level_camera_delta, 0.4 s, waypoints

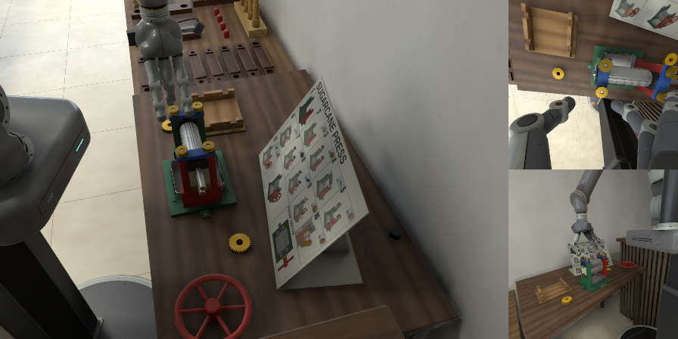R -209 588 825, -2 100 -1, 31 0 -95, 63, tips 0 -44 176, 30 123 158, 0 42 178, -30 125 157. Base. Camera 845, 0 73 69, 100 0 0

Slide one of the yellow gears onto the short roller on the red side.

R489499521499452502501t500500500i500502498m500500500r500499500
